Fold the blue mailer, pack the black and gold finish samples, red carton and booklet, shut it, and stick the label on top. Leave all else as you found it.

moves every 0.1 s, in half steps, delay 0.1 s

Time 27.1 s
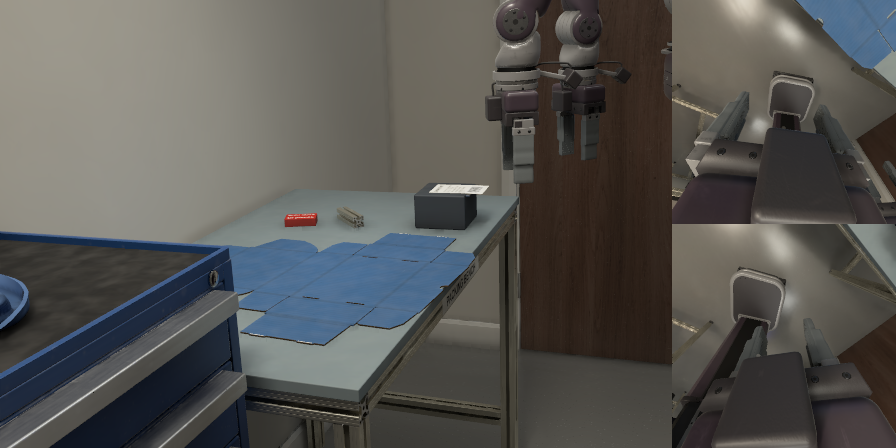C516 R607584635500600500446500584025e614458637 L563579576500600500502500600094e603463567

R532536470500422500476e474536458 L486548564
R530536468500422500500e482538456 L484550564
R530536468500424500500 L484550566
R530536470498426500500 L484546566
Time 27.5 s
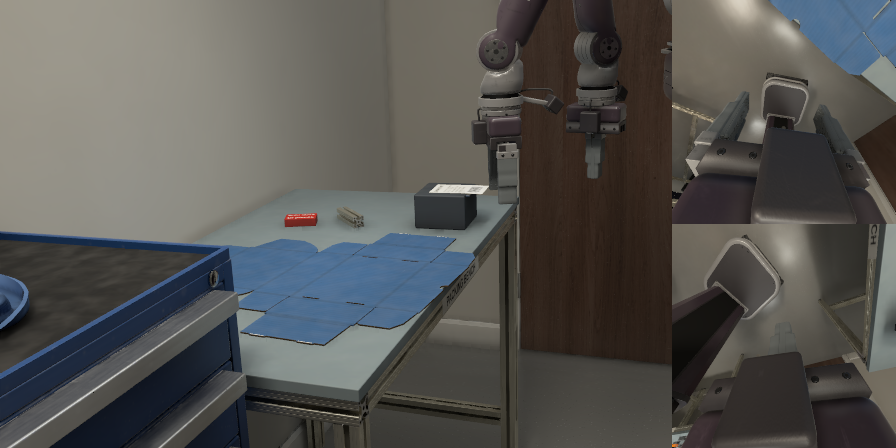C516 R613593629500600501408500540000e609466626 L560590590500600499502501600094e598475576

R526530474498434500500 L486540556
R522524478500448500500 L490532544
R512512486500470502500 L496518526
L500504508
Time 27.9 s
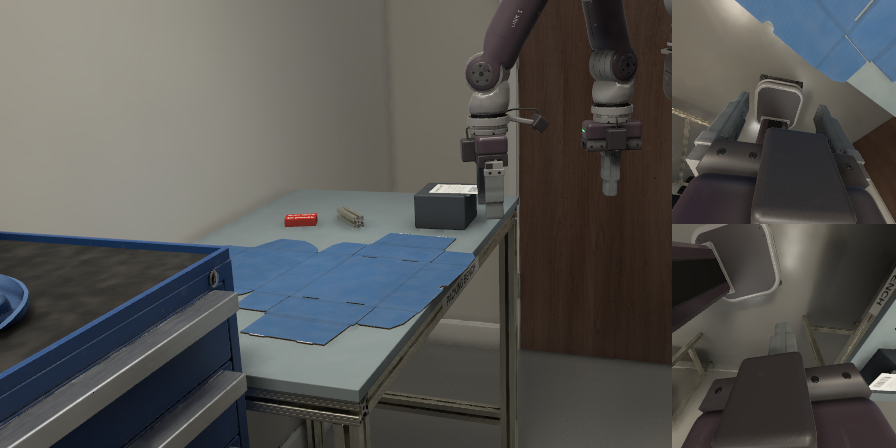C516 R617598624500600501400500502000e609472619 L558597599500600500503500600094e596483583

R502498500
L502498500500498500500
hold
L500498500
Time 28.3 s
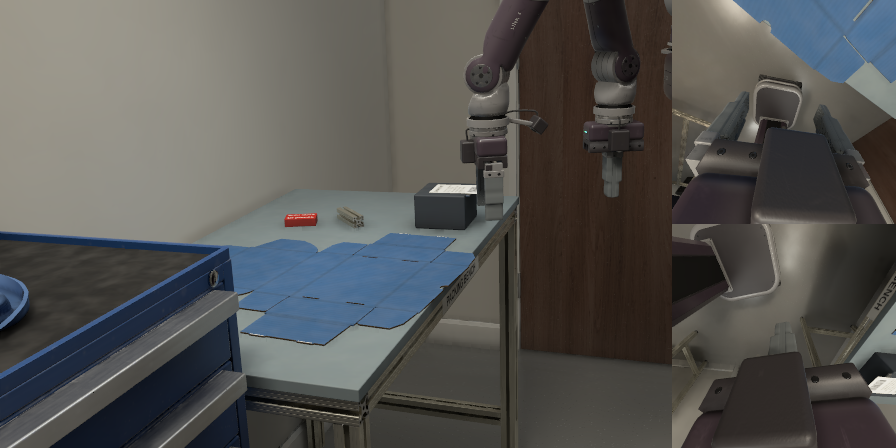C516 R617598624499600500400499502000e609472619 L557597600500600500502500600094e596483583

hold
hold
L504496498
R504498500
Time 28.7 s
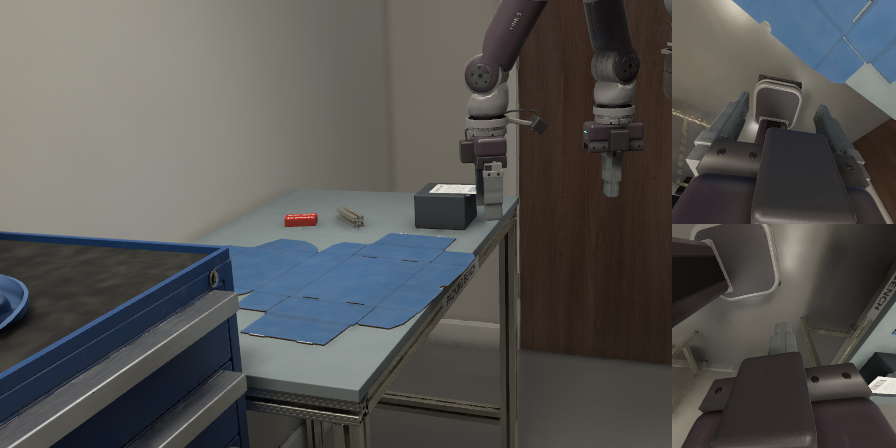C516 R617598624500600500400500502000e609472619 L557597600500600500502500600094e596483583

hold
hold
hold
B502502498
B507507493
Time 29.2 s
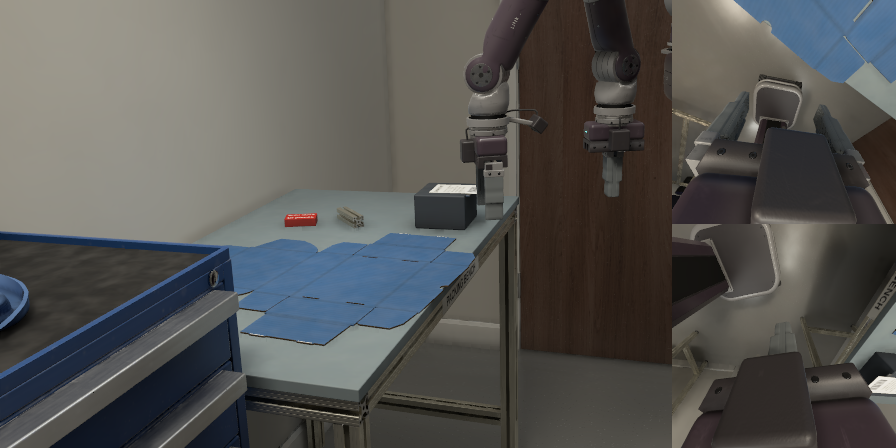C516 R617598624499600500400499502000e609472619 L557597600500600500502500600094e595483583

B514514486
B522521478
B529528471
B536533465
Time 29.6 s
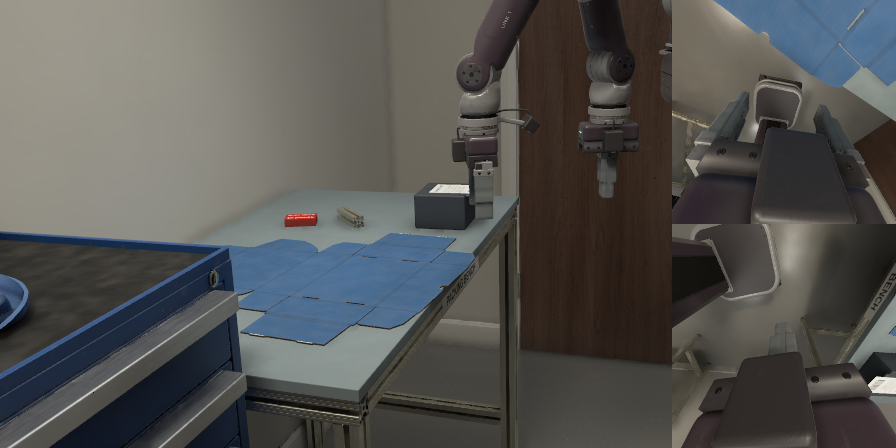C516 R612598621499600500400499507000e601472615 L551597599500600500507500600094e585483579

B541538460
B545541457
B547544454
B549545452
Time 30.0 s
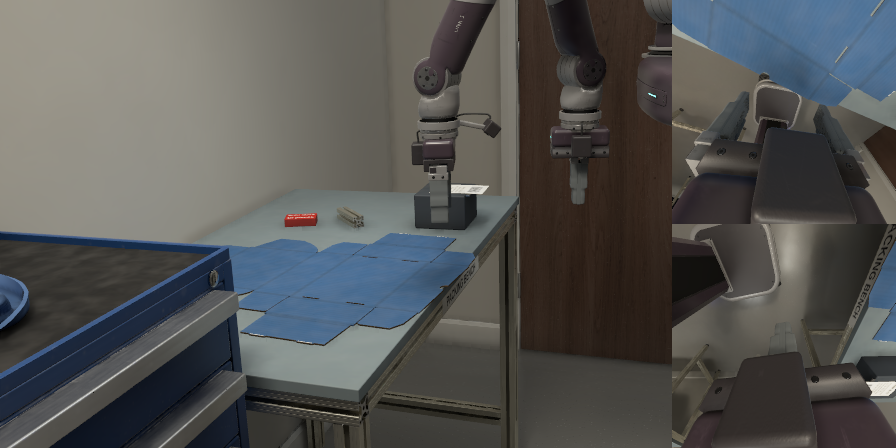C516 R595598612499600500402499519000e584472608 L532597598500600500519500598094e563483575

B549545452
B548544453
B546542456
B542538459
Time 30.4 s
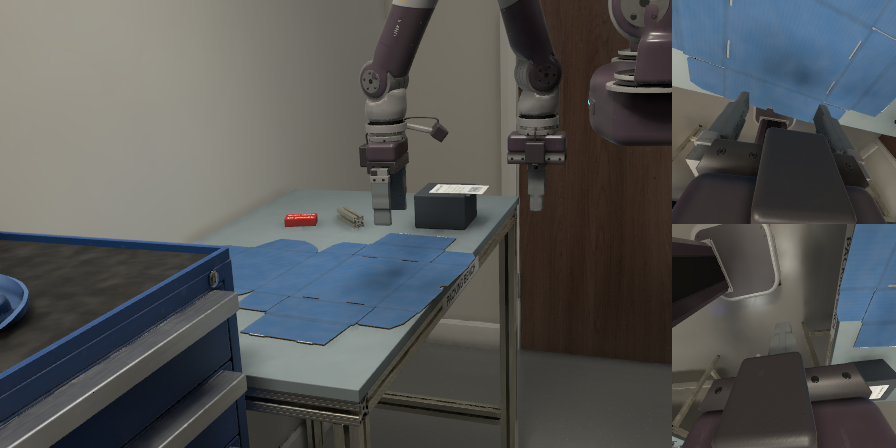C516 R575598605500600501406500533000e564472603 L510597601500600500533500594094e539483573

B537534464
B530529470
B524523476
B517516483
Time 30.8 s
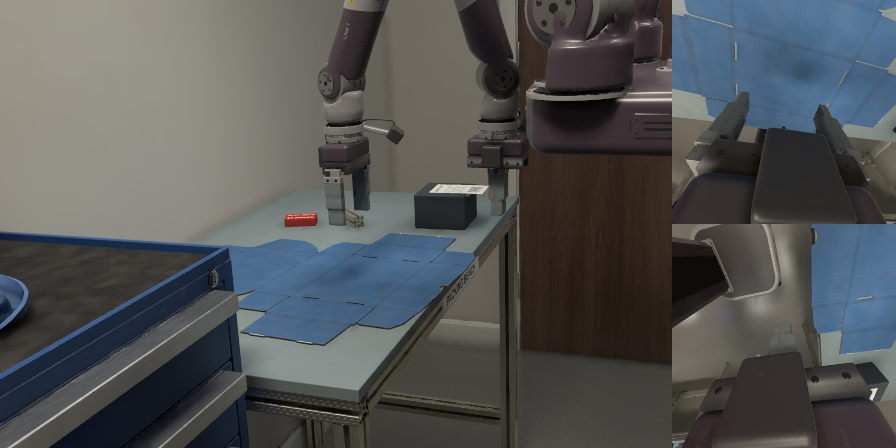C516 R560598602500600501410500543000e550472601 L495597605500600500543500590094e523482574

B509509490
hold
hold
hold
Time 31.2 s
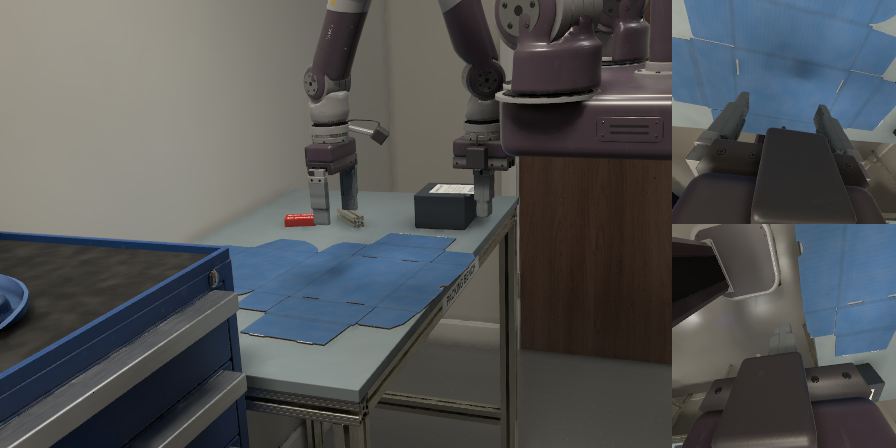C516 R557598602500600501411500545000e548472601 L493597606500600500545500589094e520482574

hold
hold
hold
hold
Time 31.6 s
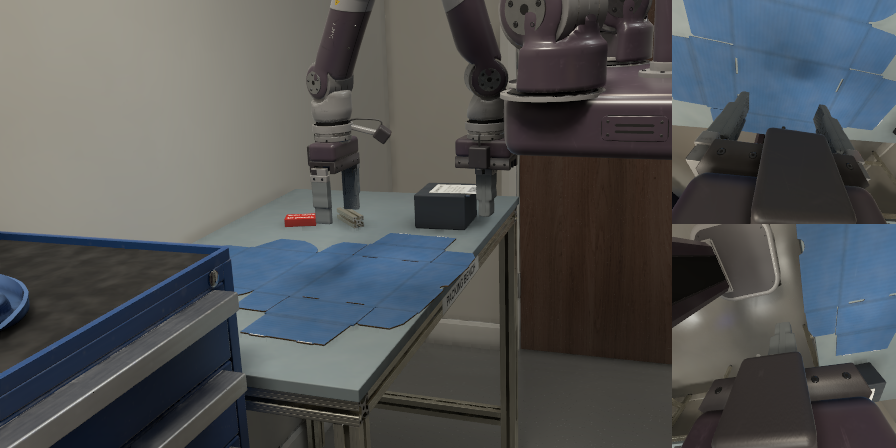C516 R557598602500600500411500545000e548472601 L493597606500600500545500589094e520483574

hold
R498518501 L500530500
R492540502 L496564502
R487556504 L494592501
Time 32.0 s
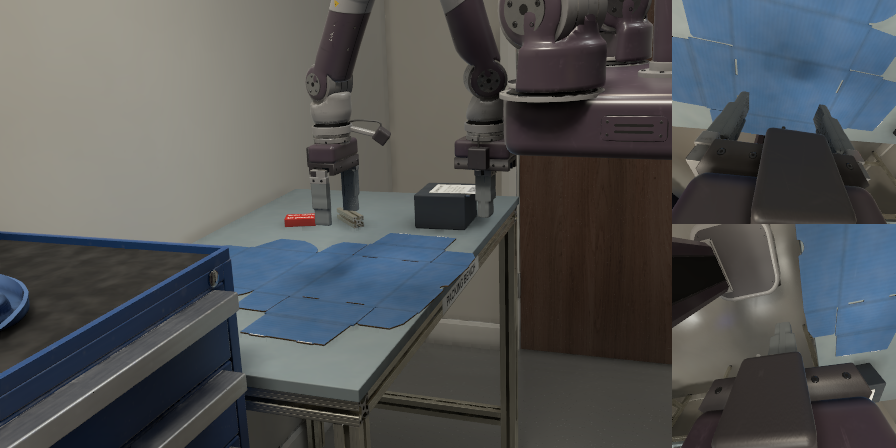C516 R557601602500600501411500545000e546477601 L493602606500600500545500589094e518489576

R484564503 L492602502
R486568503 L496590500
R487566502 L499566498
R490556503 L504542498
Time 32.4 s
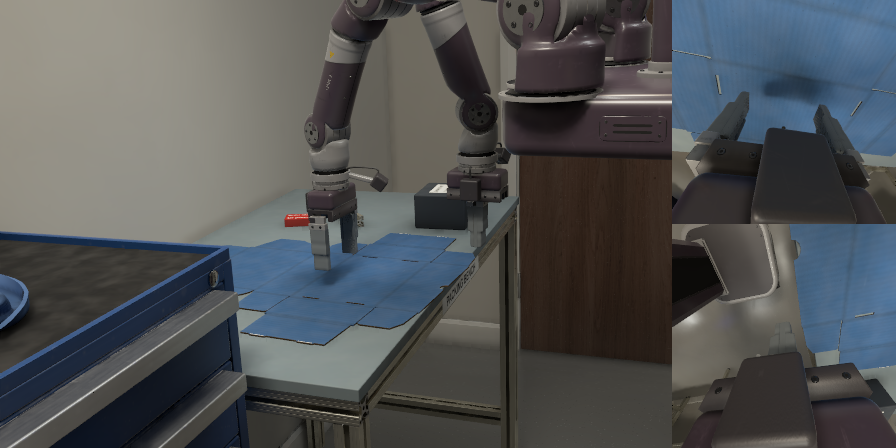C516 R553616603500600500411500545000e540492602 L491622607500600499545500589094e516506578

R492544502 L504524498
R496524500498500501500 L502510499
hold
hold
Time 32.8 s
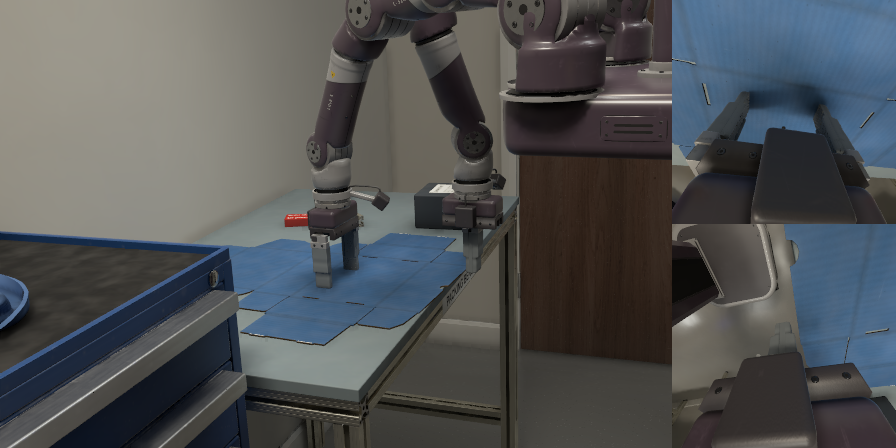C516 R552624603500600500411500545000e539498603 L491626607500600500545500589094e516509578

R497522499 L499514498
R493542499500498500500 L499522498
R486530503 L499524498
R482510509
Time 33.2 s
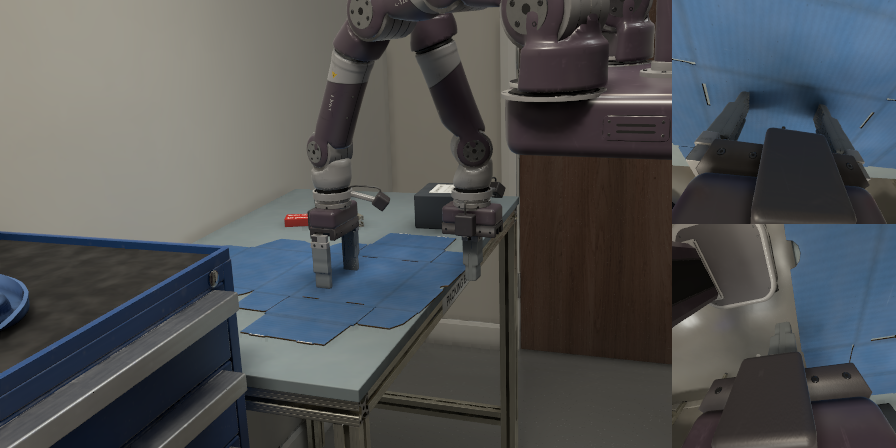C516 R551630603500600500410500545000e538504604 L491626607500600500545500589094e516510578

R484500508
R487498506
R487498506
R487496506 L501524497
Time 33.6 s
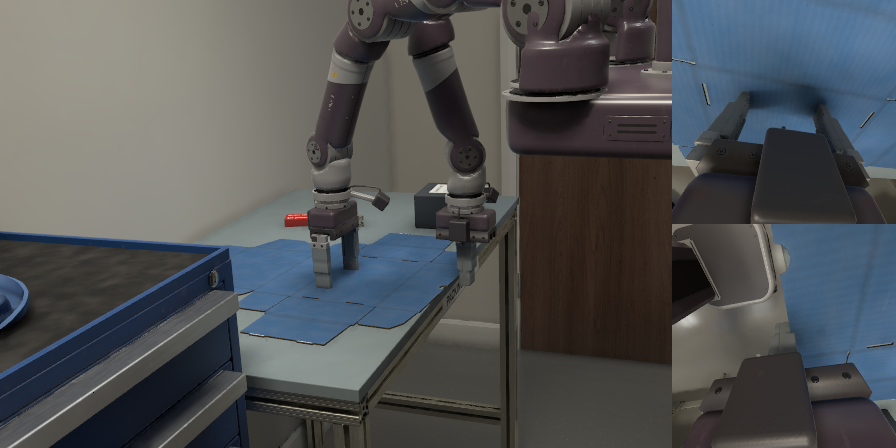C516 R549630604500600500410500544000e537504605 L491626607499600500545500589094e516510578

R487492504
R487486502
R498502501500500500500 L498502501500500500500
hold
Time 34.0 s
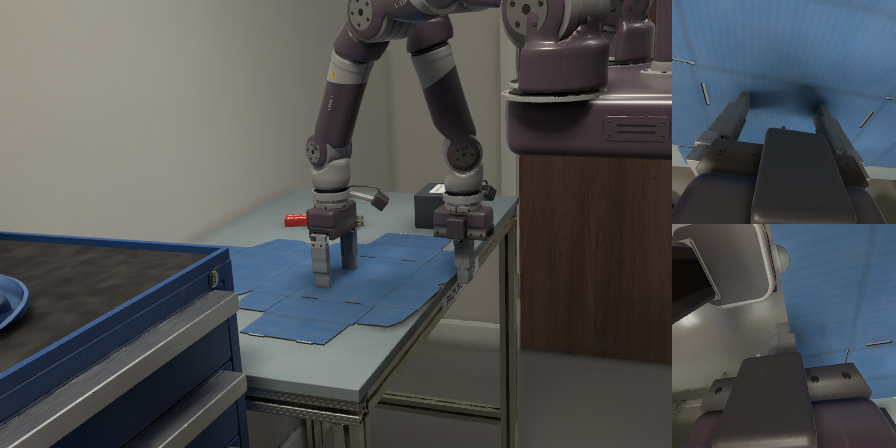C516 R548629605501600500410501544000e537503606 L491626607499600500545500589094e515510578

hold
hold
hold
L503510496
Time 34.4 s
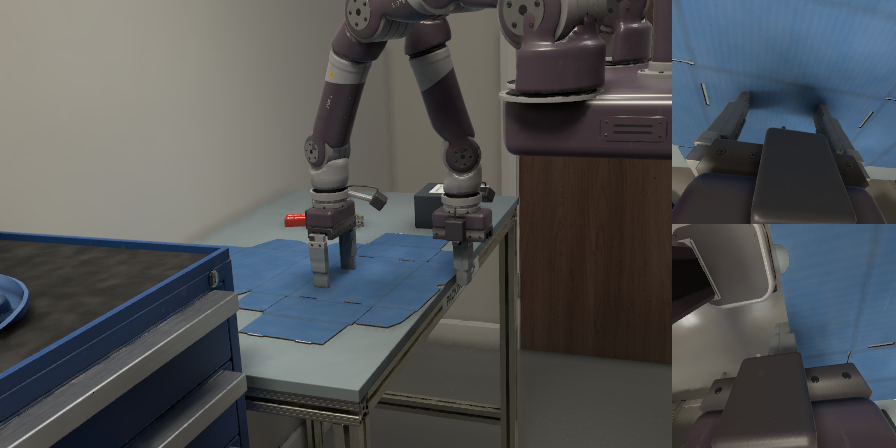C516 R548630605501600500410501544000e537504605 L490626608499600500545500589094e516510578

L503518496
R494500501
R485500505501498502500 L503520496
R485498505
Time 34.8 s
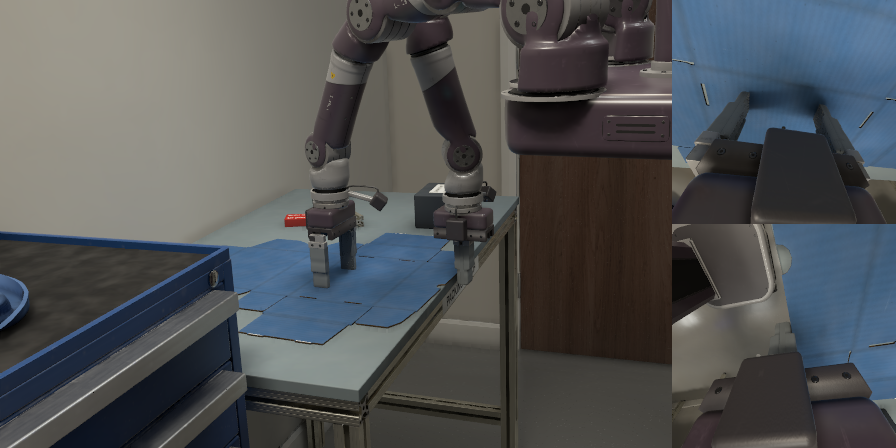C516 R547630605501600500410501544000e537504606 L490626608499600501545500589094e515510578

R485496505
R484492503
R487488502 L506520495
R487482502
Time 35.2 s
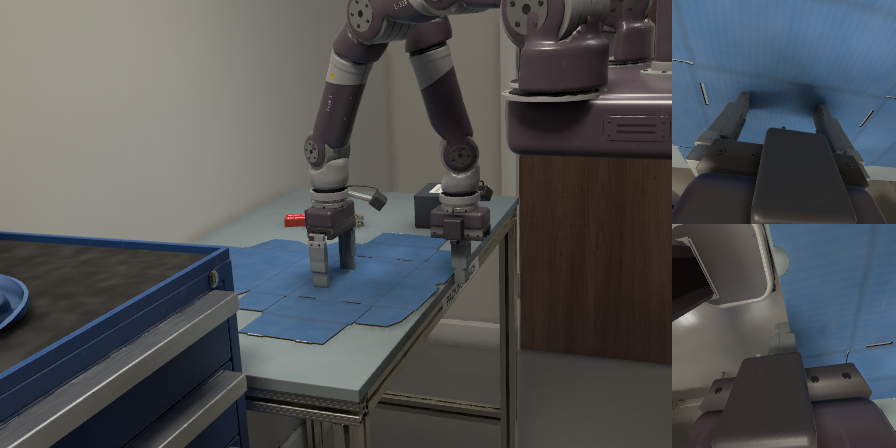C516 R547629606501600500410501544000e537502606 L490626608499600501545500590094e515510578

R487478502
R486474503
R484468503
R478464506
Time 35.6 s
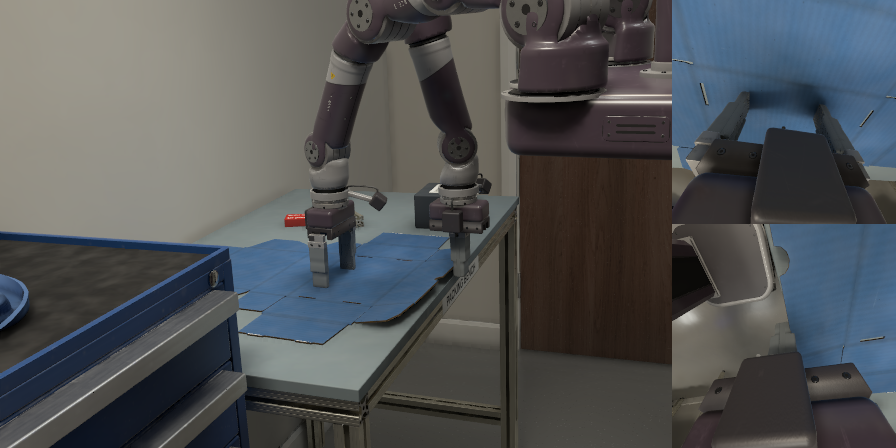C516 R546625606501600500410501543000e538497607 L490626608499600501545500590094e515510578

R478466506
R475466508
R473468509
R466476512
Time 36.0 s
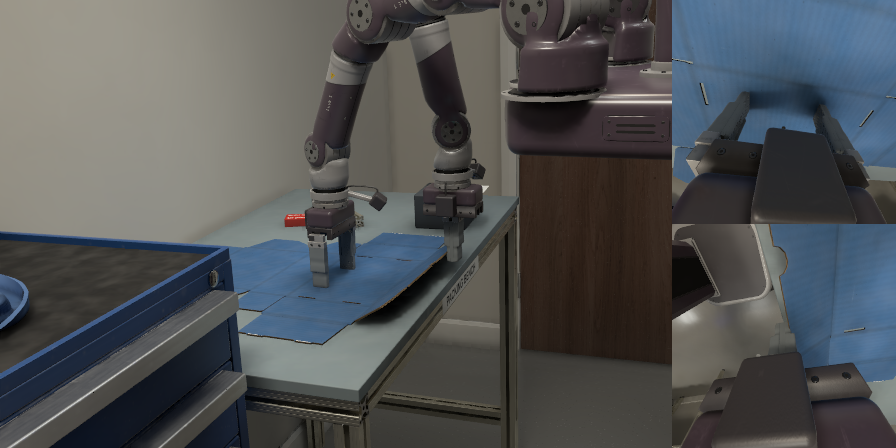C516 R543618608501600500410501543000e539490608 L490626608499600501545500590094e515510578

R461482515
R452484519
R444486523
R444492523
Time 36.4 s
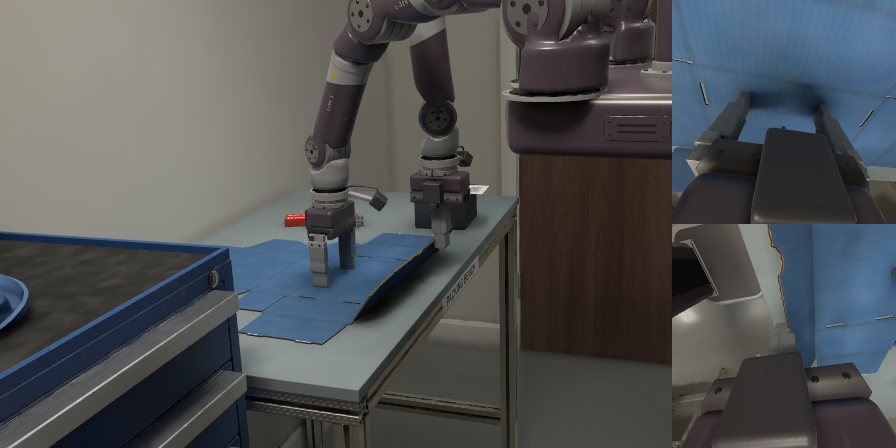C516 R536613611500600500410500543000e540486611 L490626608499600501544500590094e515510578

R452492521
R459500520
R461506519
R462514519
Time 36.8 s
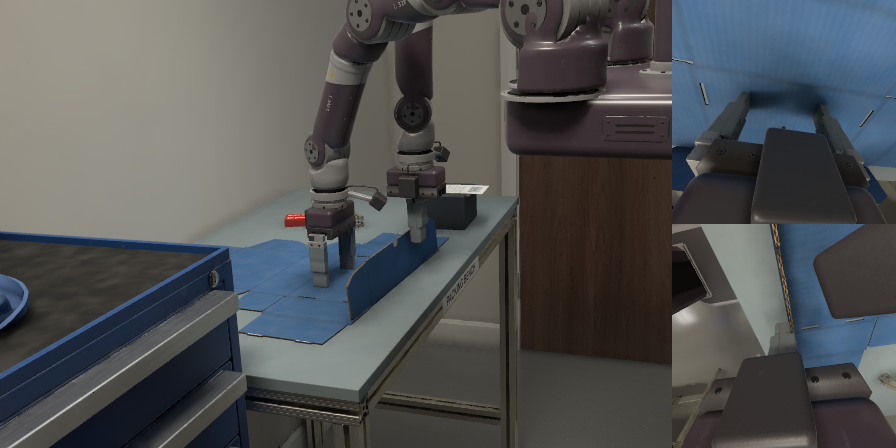C516 R527612615501600500410501543000e539487614 L490626608499600501544500590094e515510578

R468518516
R482512509
R493504504
hold
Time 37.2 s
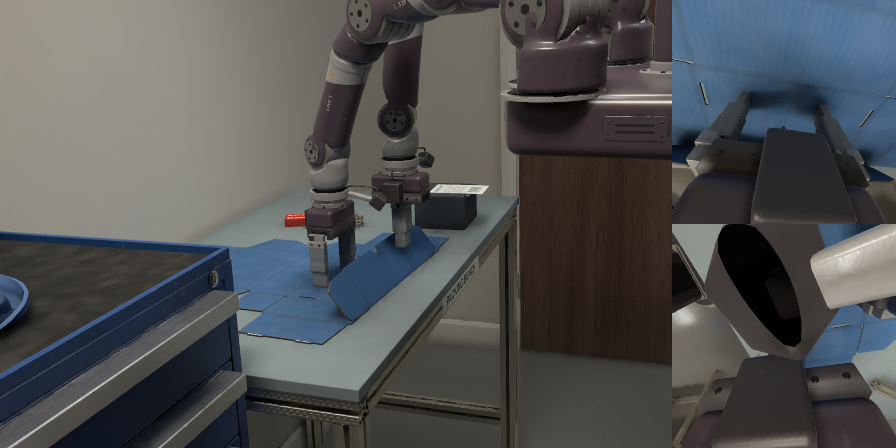C516 R522615618501600500410501543000e538490615 L490626608499600501544500590094e515510578

hold
R511468499501514502500
R521440503501530502500
R513444522500546500500
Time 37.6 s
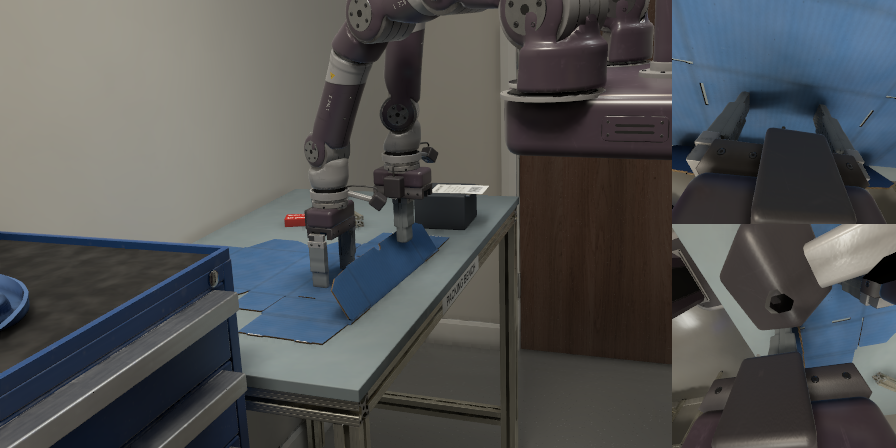C516 R524609618500600500415500553000e540484615 L490626608499600501544500590094e515510578

R497462548500562500500
R483480566500572500500
R474492575500576500500
R472498579500576500500
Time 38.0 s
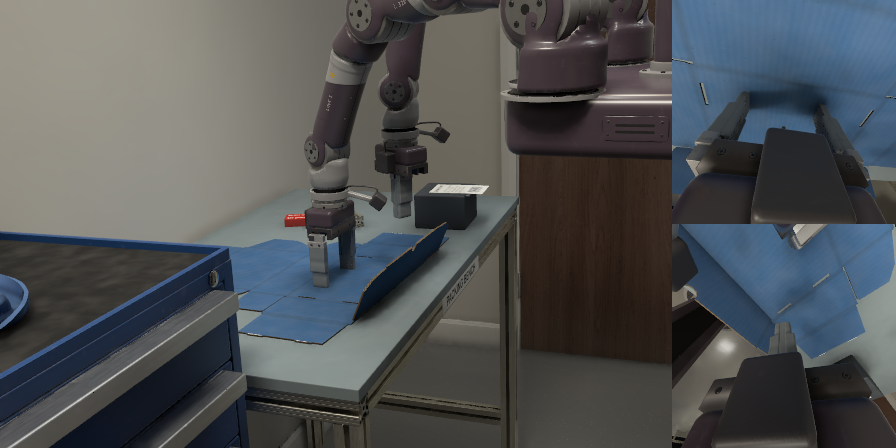C516 R521604631500600500452500588000e543481624 L490626608499600501544500590094e515510578

R468500580500576500500
R467504578500572500500
R464510576500568500500
R453528572500560500500
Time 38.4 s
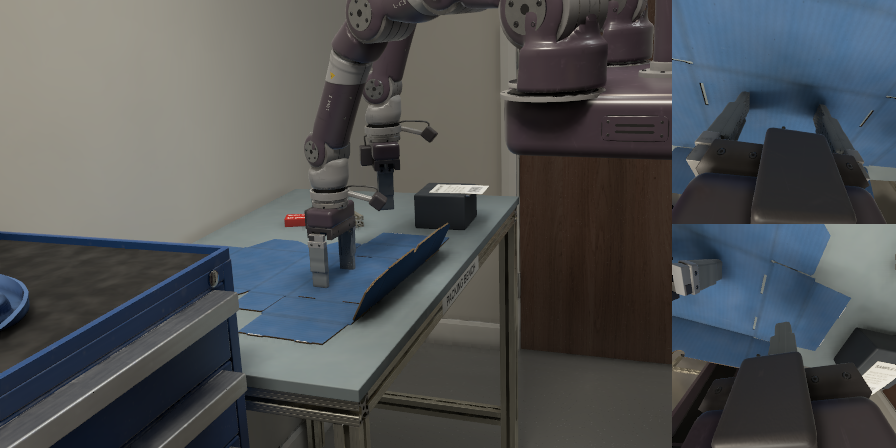C516 R514605648500600499505501600000e543486634 L490626608499600501544500590094e515510578

R444546568500550500500
R436562565503542501500
R433570559503534501500
R451568542501522502500
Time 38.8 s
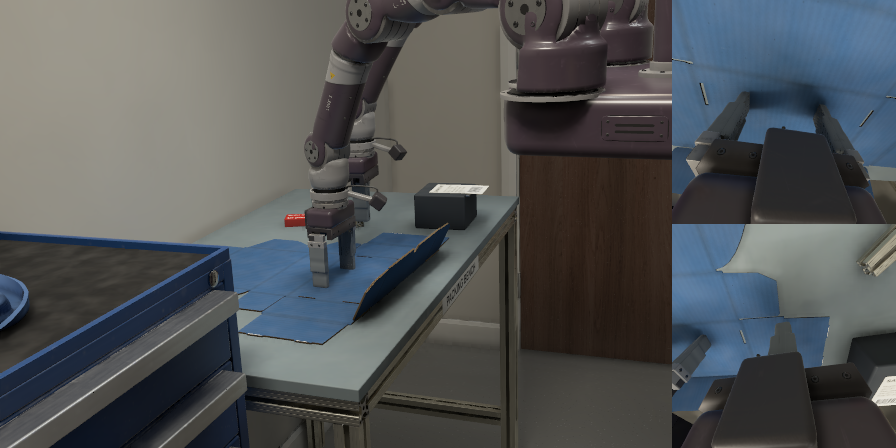C516 R500617663501600499538500592000e540508641 L490626608499600501544500590094e515510578

R473560522502510504500
R487544506
R495526498503500501500
R496512497
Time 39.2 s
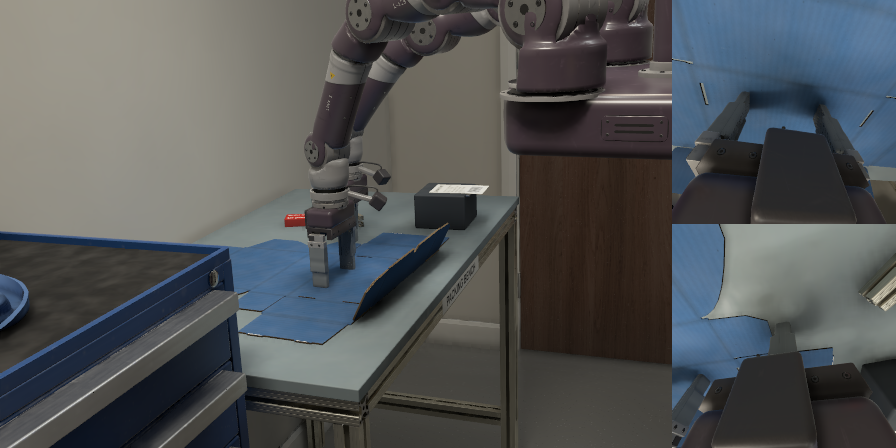C516 R497626666500600500543500590000e540521642 L490626608499600501544500590094e515510578

hold
hold
R496506488
R495498480 L506522495
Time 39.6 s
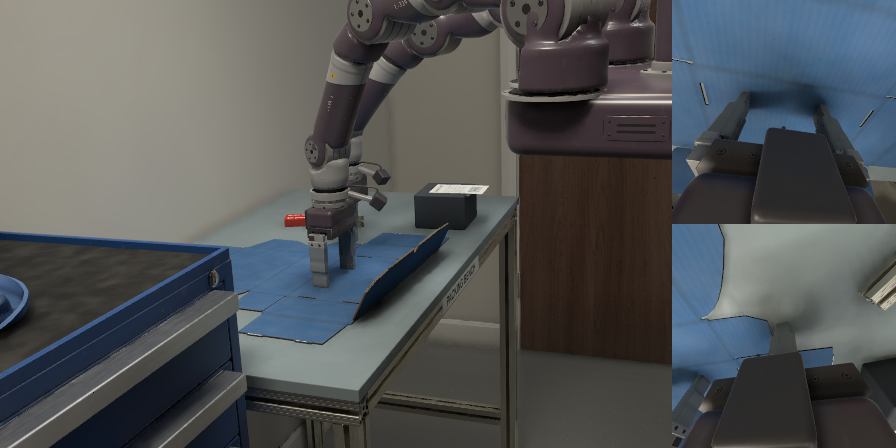C516 R497626666500600500543500590000e540521641 L490626608499600501544500590094e515510578

R494498478
R495496485
R495494489
R495492489
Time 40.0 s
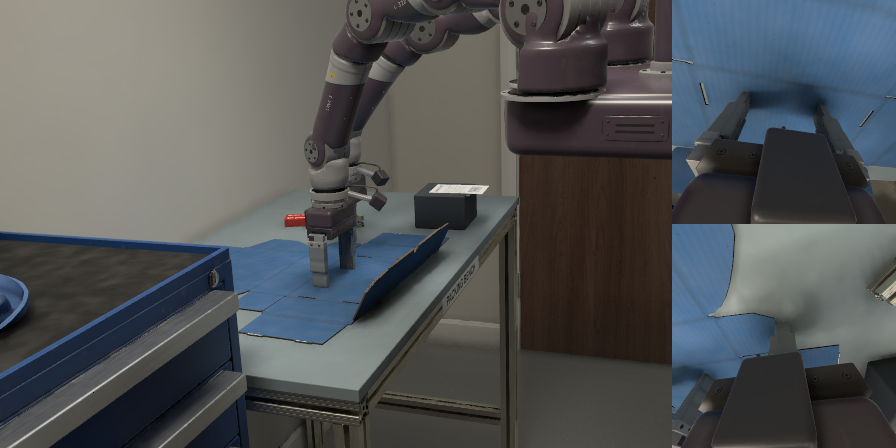C516 R496625664500600501543499590000e539519640 L490626608499600501544500590094e515510578

R495484489
R496478487
R492470484
R490466480
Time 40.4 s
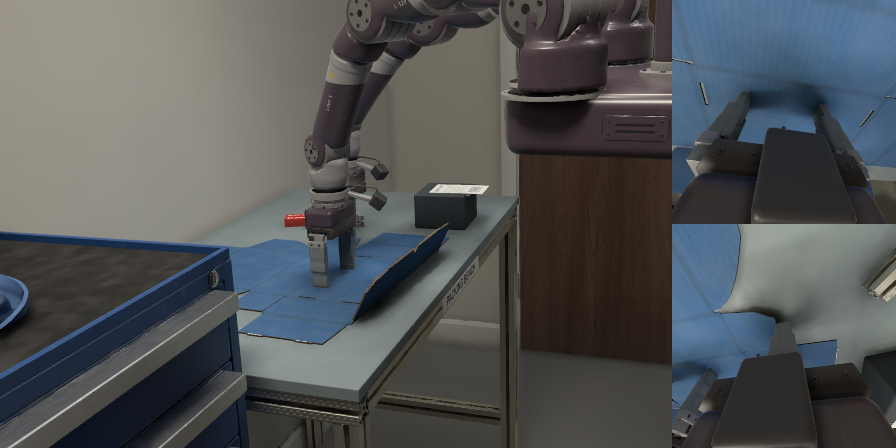C516 R496620663500600501543499590000e539514639 L490626608499600501544500590094e515510578

R488462475
R487464469
R482474460
R479484452
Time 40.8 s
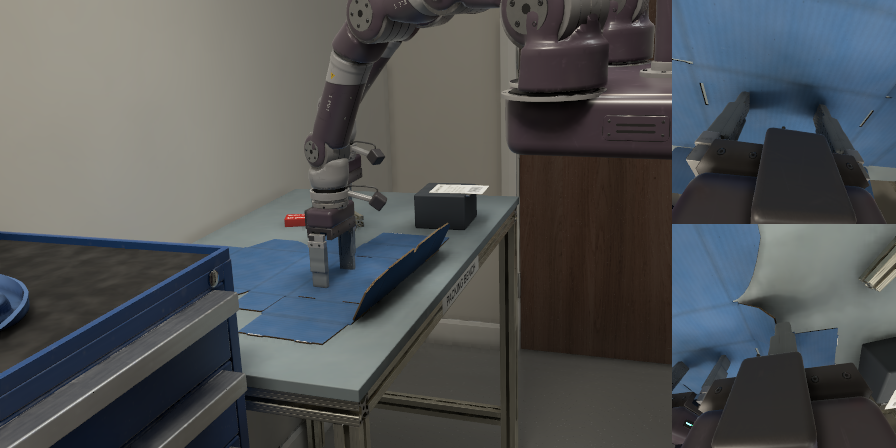C516 R494612658500600502543498590000e538506636 L490626608499600501544500590094e515510578

R473494440
R468498435496500502500
R469500437491500504500
R473508440486500507500
